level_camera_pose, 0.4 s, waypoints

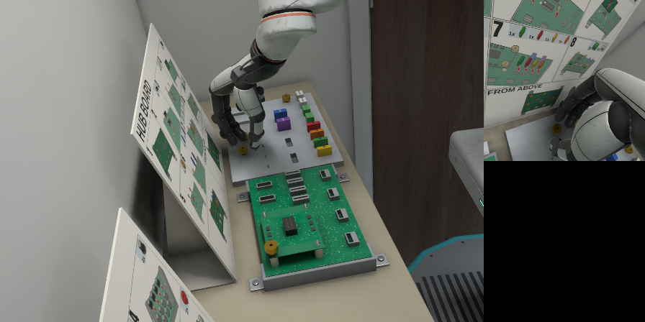R -81 514 823, 0 100 -1, -72 1 69, 26, tips 21 43 176, 33 90 178, 8 90 178, -14 57 94, -31 56 84. Camera 561, -10 57 82, 99 17 0
R480628456500600499428501569026t500500500i500500500m500500500r500500500l500500500

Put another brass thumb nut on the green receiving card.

R480629457500600500428500570026t499500500l501500499
